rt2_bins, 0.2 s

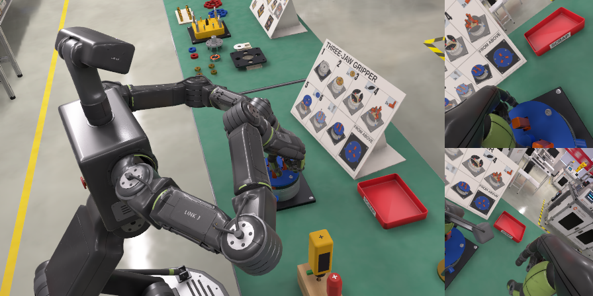R 389 -267 238, -1 1 -100, 96 -26 -1, 14, tips 15 26 124, 15 68 126, 6 43 74, -10 40 66, -22 39 60. L 481 -104 89, -17 1 -99, -98 9 17, 48, tips 16 -4 125, 15 -89 126, 6 -44 72, -10 -40 63, -21 -39 57. Base. Camera -41 -980 1003, 27 73 -63, 89 -44 -12

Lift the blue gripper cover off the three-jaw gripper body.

0 128 128 128 128 128 128 216 128 128 128 128 128 128 128 128 128 128 128 128 128 128 128 128 128 129 128 128 128 168 127 127 128 127 129 127 128 128 126 128 128 127 128 128 127 128 128 128
